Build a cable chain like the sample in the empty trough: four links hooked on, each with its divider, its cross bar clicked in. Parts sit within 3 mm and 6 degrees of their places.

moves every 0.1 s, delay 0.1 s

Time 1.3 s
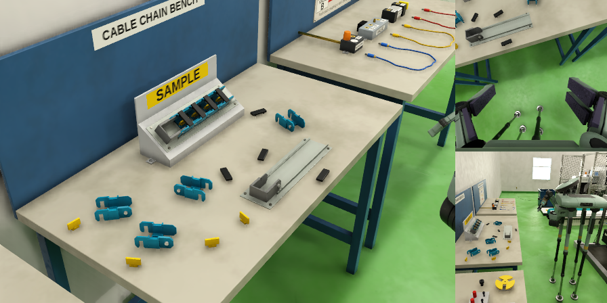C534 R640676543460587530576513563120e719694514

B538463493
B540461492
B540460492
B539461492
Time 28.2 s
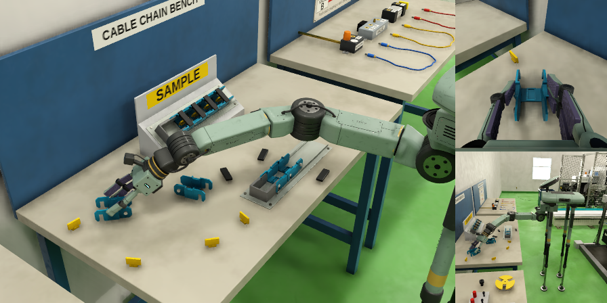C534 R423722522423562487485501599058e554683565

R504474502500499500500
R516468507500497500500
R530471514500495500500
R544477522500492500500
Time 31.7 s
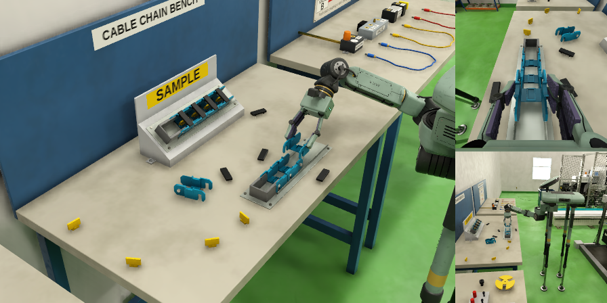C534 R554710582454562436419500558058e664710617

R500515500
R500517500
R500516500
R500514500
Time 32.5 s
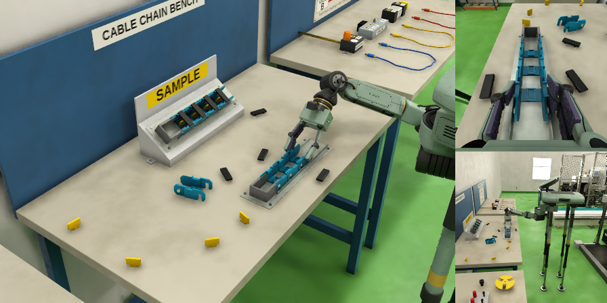C534 R554721582454562436419500559058e666716615

R500500500
hold
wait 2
R500500500500500500513
hold
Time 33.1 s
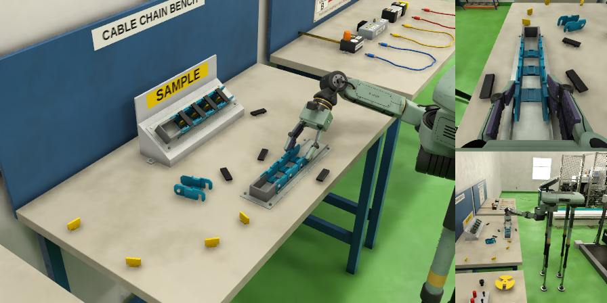C534 R554721582454562436419500559058e666716615

hold
hold
R499497500
R499488499
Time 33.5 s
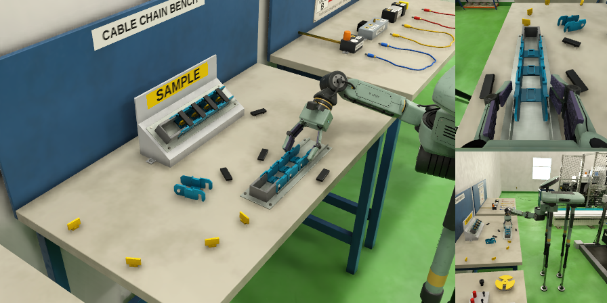C534 R554721582454562436419500559071e666716615

R493480496500503500504
R480478490500510500500
R466481482500517500500
R453486475500524500500
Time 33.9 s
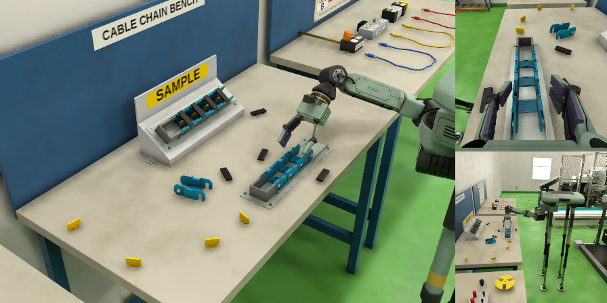C534 R547713578448562441425500567071e664711617

R447492471500527500500
R448495471500527501500
R450497472500527501500e457446506
R453498473500525501500e444466503
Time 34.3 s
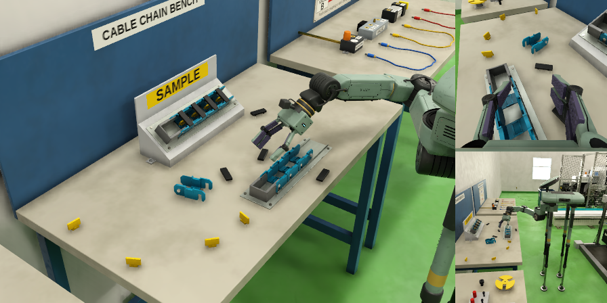C534 R526710567431563465456500590075e652692622

R451498472500526502500e428484499
R447499472500527502500
R445498471500529501500
R445498470500529501500
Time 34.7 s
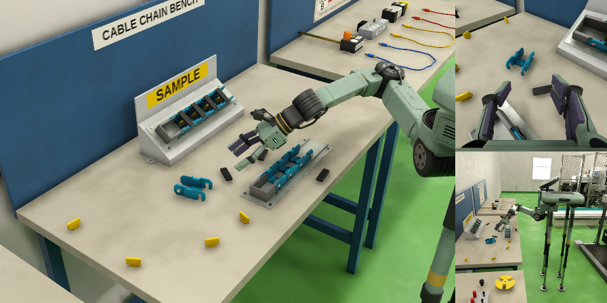C534 R504709555422563493492501600075e623681621

R448498471500528502500
R458498477501523502500
R471498484501516501500
R484499491500510500500
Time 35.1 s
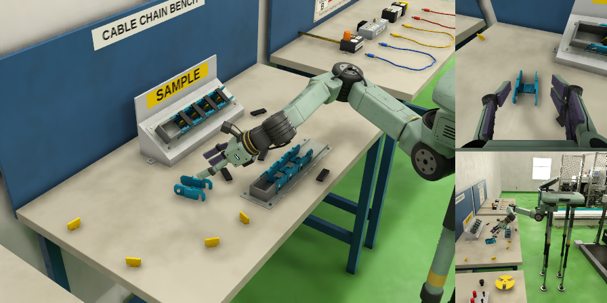C534 R484708544424562522528501596075e586674605

hold
hold
hold
hold
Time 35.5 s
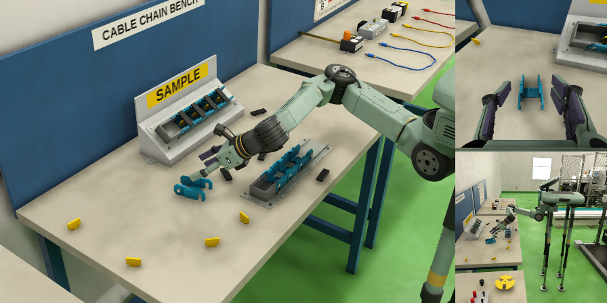C534 R481708542426562526534501594075e580673599

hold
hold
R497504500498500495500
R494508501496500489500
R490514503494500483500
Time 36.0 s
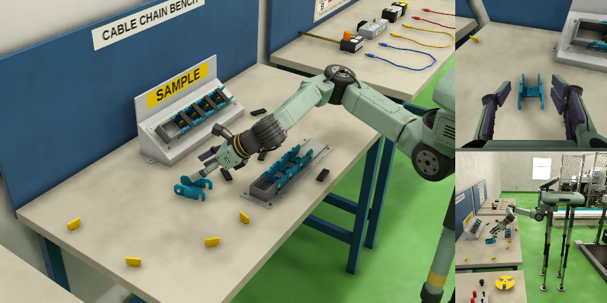C534 R481709542429566525534501594075e579673599

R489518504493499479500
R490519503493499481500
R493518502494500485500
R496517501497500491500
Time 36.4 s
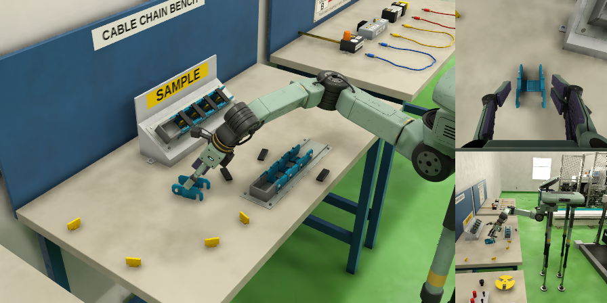C534 R476717544450585517533501594075e574676594

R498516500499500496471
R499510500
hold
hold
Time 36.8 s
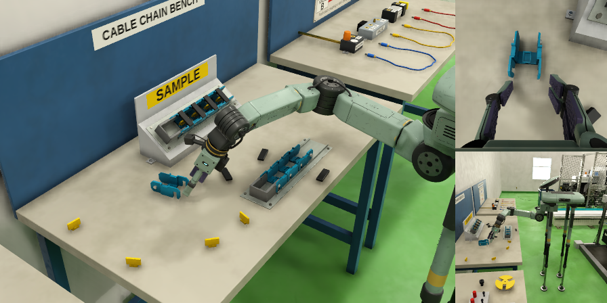C534 R475722544456588515533500594064e571679592

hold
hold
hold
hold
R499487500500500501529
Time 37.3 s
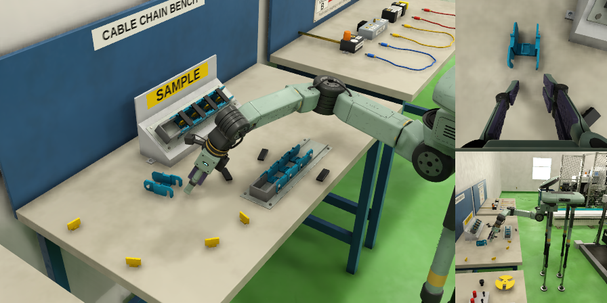C534 R475722544456588515533501594046e571679592

R497474501501500502500
R489472502503501508500
R480478502505503514500
R472484503507504519500
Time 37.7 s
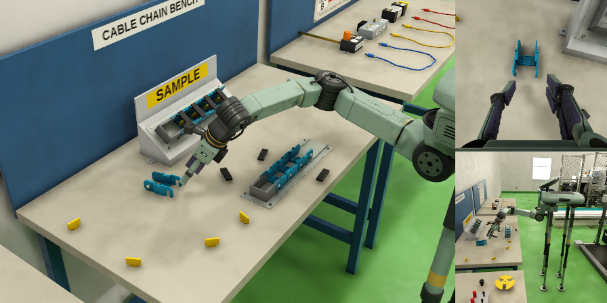C534 R472713544448584519535501594062e572675591

R470489503508504521500
R474493502507503518500
R483496501506501513500
R491499501503501507500
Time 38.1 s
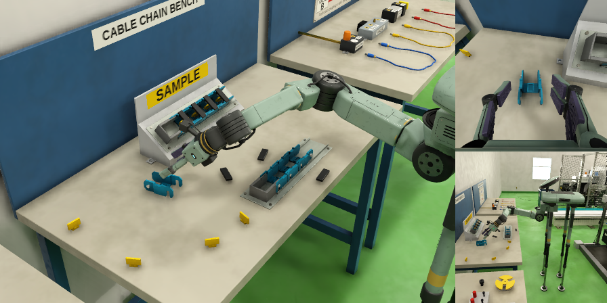C534 R460708545430565529539501592075e570673589

hold
hold
hold
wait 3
R498504501498500495500
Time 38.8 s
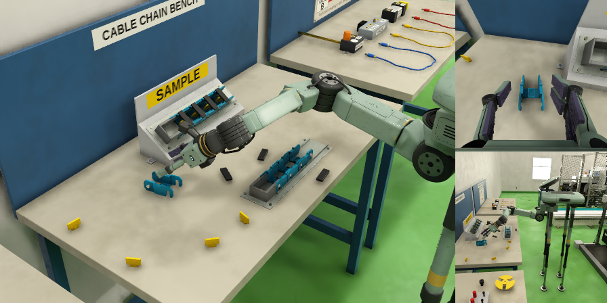C534 R459708546428562531540501592075e569674589

R494508503496500489500
R491514504493500483500
R490518504491500480500
R491519503491500481500
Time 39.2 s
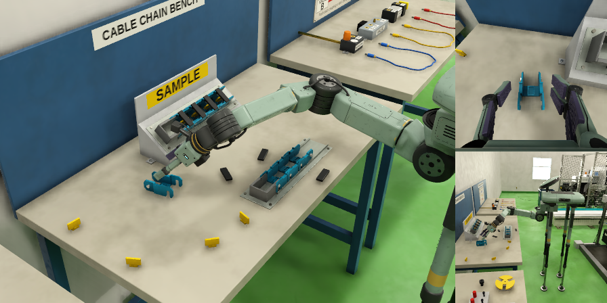C534 R457712547438573527540500592075e566675585

R493518503493499485500
R496517502496499491500
R499516501499500496471
R500510500
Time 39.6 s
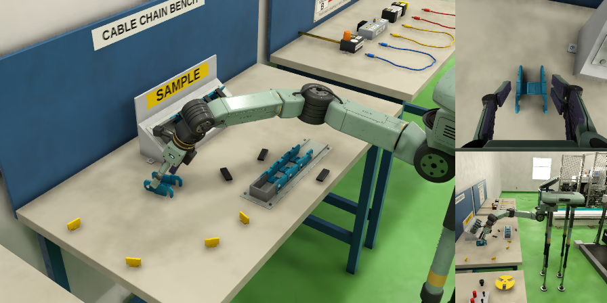C534 R454720548456588518539501592075e561678577

hold
R500500500
hold
hold
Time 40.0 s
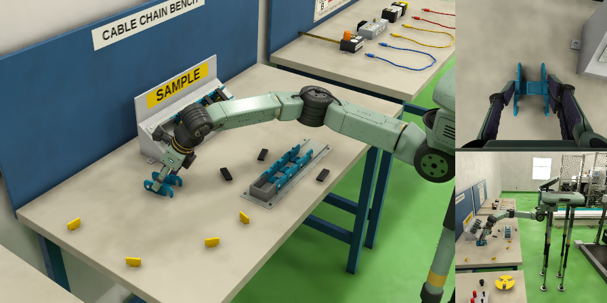C534 R454722548457588518539500592058e560679577

hold
hold
hold
hold
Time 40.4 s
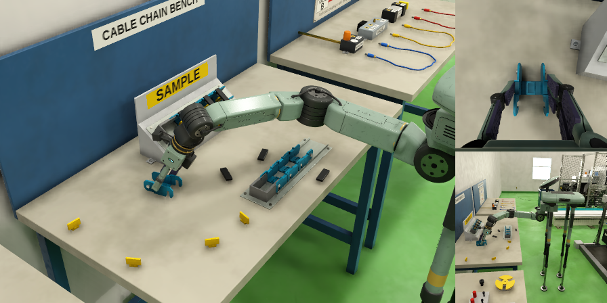C534 R454722548457588518539500592057e560679577

R501487500
R505474502500502500500
R517468508500508500500
R531470514500515500500
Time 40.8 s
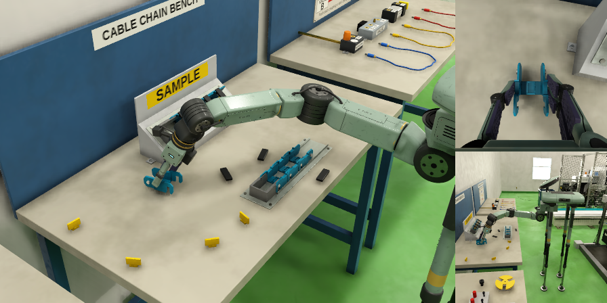C534 R454717548457588519540500591057e561677577

R545478520500522500500
R556485524500527499500
R561492527499529499500
R561497527499529499500
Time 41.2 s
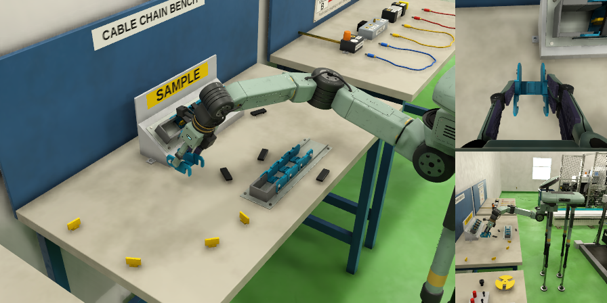C534 R473707556464588531566501575057e569669587

R561500526500530498500
R561499526500530498500e528481518
R563500527500530498500e533479519
R563500527500530498500
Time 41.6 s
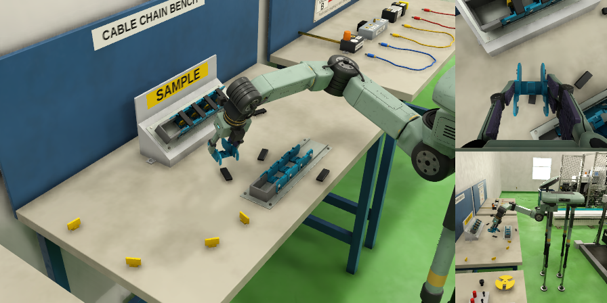C534 R499706568480588542591502540057e582663597

R561500526499530498500e535482516
R561500525499529499500e539479514
R564500526500530499500e541485515
R562501525500530498500
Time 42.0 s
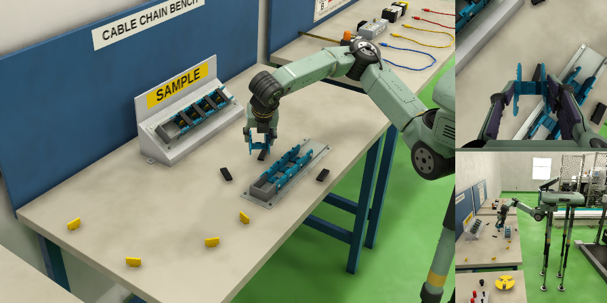C534 R526706579500589546600501498057e598655605

R557502524499528498500
R553503521499526499500
R546504518500522499500
R536506514500517499500
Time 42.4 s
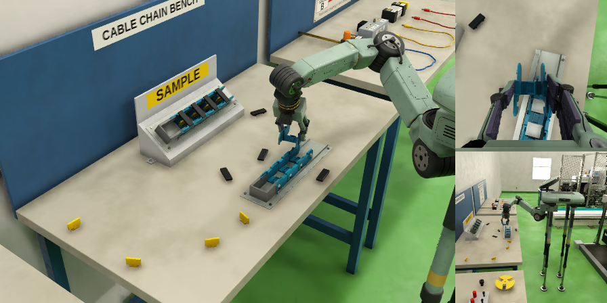C534 R551706589519589542591501458057e616653611

R522509509500511499500e519495501
R512511505500507499500e511490497
R505507502e505492497
Re503496499
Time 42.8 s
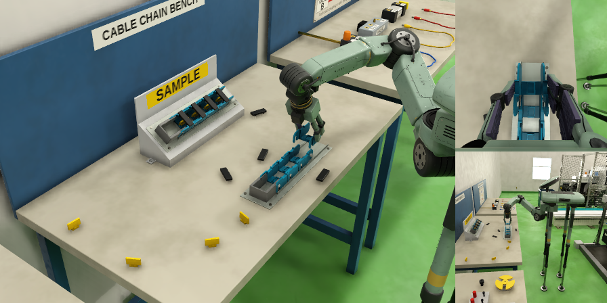C534 R562710594527588538582500442057e625651612

hold
hold
hold
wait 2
R499504500
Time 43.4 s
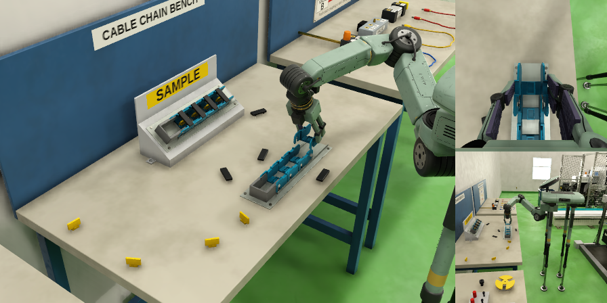C534 R562710594527589538581500442057e626650612

R499508500
R500512500
R500515500
R500516500
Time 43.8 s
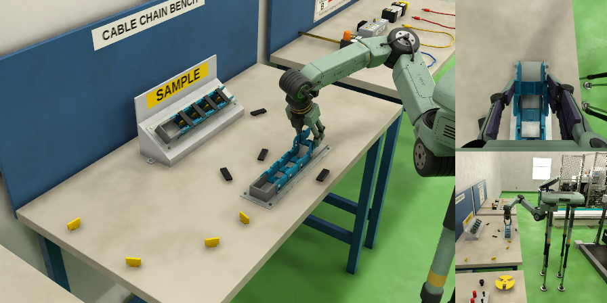C534 R562715594527588538581500442057e625651612

R500516500
R500514499
R500511499
hold
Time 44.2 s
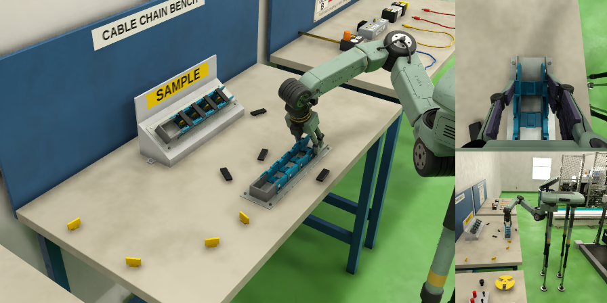C534 R562721594527588538581500442057e624654614

R500502500
hold
hold
R500500500
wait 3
R500500500500500500513
hold
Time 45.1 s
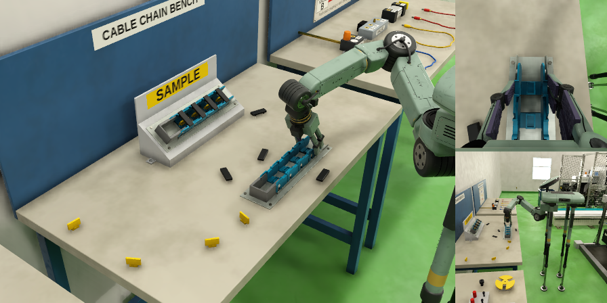C534 R562721594527588538581500442057e624654614

hold
hold
hold
hold
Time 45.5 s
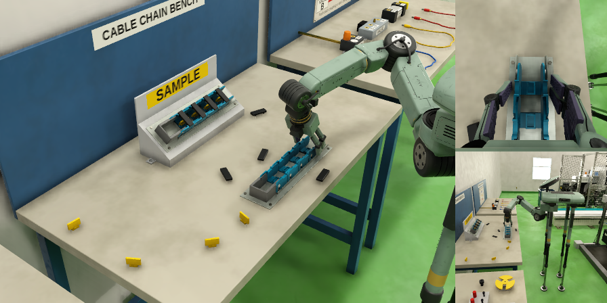C534 R562721593527588538581500442071e624654614

R499497500
R499488499
R496480494500497500460
R490479482501492499460
R482482467502486498460
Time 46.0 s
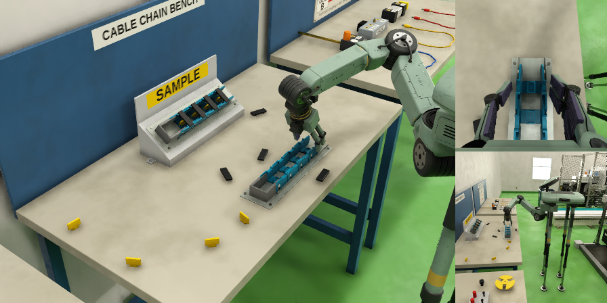C534 R561717593526589538582500443070e624652613

R473487455504480498460
R469491447504477499465e450493478
R468495443504476499500e447496474
R468498445504476499500e449496470
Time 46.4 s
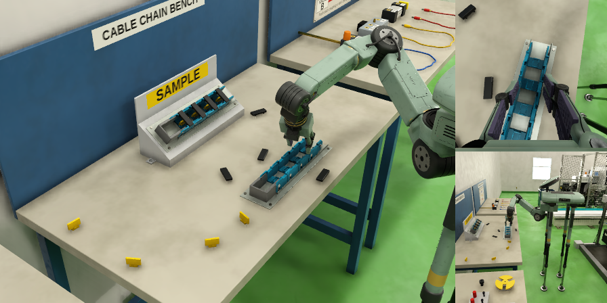C534 R551710574517586549595500468042e607647605

R467499443505475500500e450497465
R468499444505476500500
R467500443504476501500
R467500444504476501500
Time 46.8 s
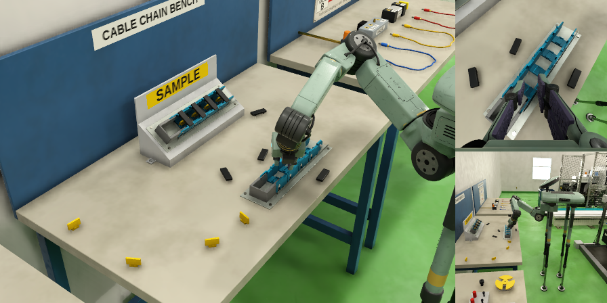C534 R537710550498582558600500503025e586645590

R467499444504475502500
R467499444504475502500
R469500446503477502500
R473500454502480503500
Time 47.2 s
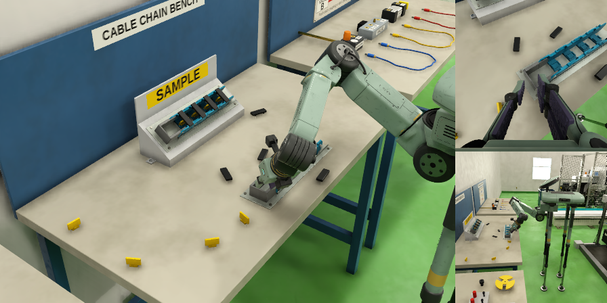C534 R523709525476577559592499539025e571645572

R479500465502484503500
R486500478501490502500
R493500490500495501500
hold
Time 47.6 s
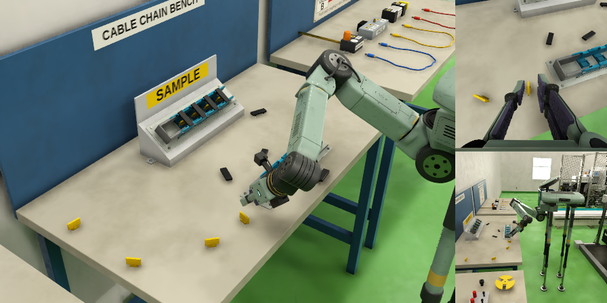C534 R514709509461574554581500559025e565647561

hold
hold
hold
hold
hold
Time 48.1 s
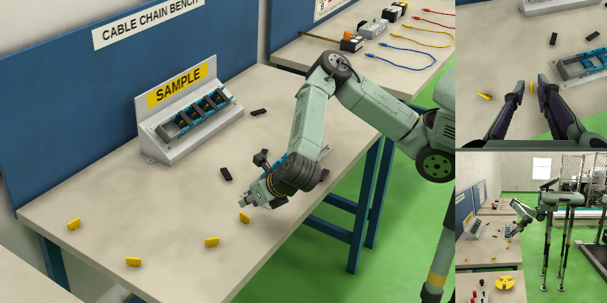C534 R514709508460574553580501560025e565647561

R497510504497500497500
R494519508494499495500
R493525510493499495500
R495524507494499496500e497518515
